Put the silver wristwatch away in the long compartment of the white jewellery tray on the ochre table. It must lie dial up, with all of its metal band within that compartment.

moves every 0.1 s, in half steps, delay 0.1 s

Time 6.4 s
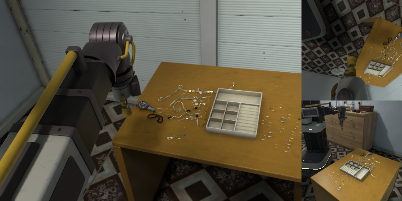C538 R470617392500600500480500598040e465572368

hold
R499502508
R499508522
R500516548
R499526575
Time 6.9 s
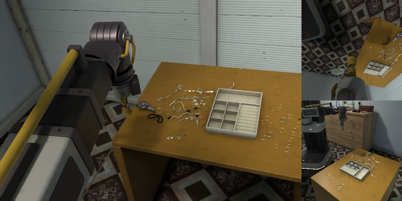C538 R470618395500600500480500598040e464572370

R499534595
R498538601
R498542603
R498544601
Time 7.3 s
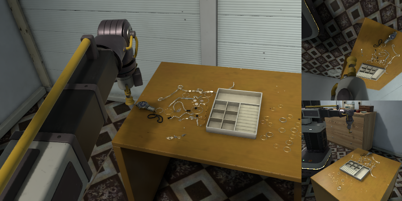C538 R470624412500600500480500598040e465578388

R498546599
R498548599
R498552599
R500552597
